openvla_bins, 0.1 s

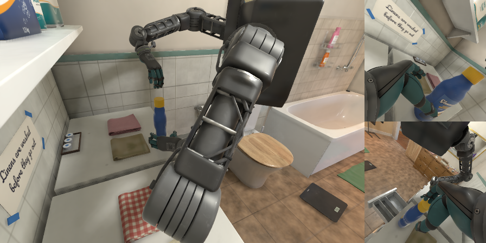R -132 -188 821, -2 85 52, 65 41 -64, 64, tips 15 7 125, 21 86 125, 4 86 125, -13 86 122. L -87 58 769, -24 -25 94, 97 -11 22, 91, tips 15 6 124, 21 -100 126, 4 -99 125, -13 -100 122. Base. Camera 1439, 3 -86 -52

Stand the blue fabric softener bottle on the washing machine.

done
